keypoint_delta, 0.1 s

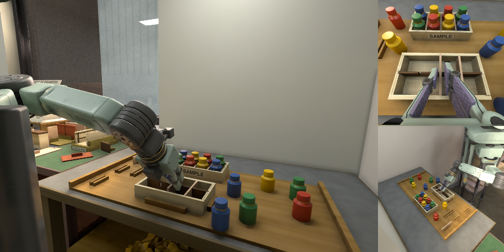R -36 245 521, 27 74 61, 92 -1 -39, 14. Base. Camera 310, 0 17 99, 100 -2 0

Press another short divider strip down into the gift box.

R500495500
